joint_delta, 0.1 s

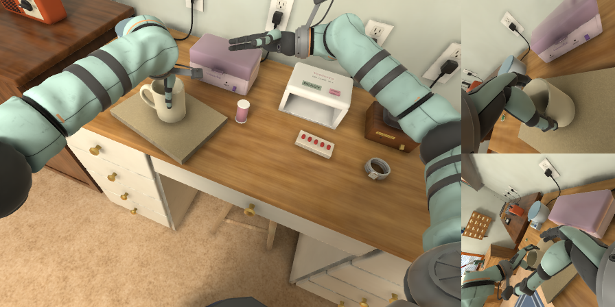R joints 49 69 -21 83 145 -59 71, 622 -273 988, 0 100 0, 86 0 -50, 81, tips 13 -17 100, 18 95 101, 4 96 102. L joints 97 6 -59 44 68 -79 66, 670 -112 852, -1 2 -100, -97 26 2, 72, tips 12 2 104, 18 -82 104, 4 -82 105. Torso joints 154. Camera 196 -36 1254, 50 -30 -81, -39 -92 10

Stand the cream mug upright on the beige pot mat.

R503498499496500498500500t500500500i500500500m500500500 L502497503492502500495485t500469499i498525500m501515499
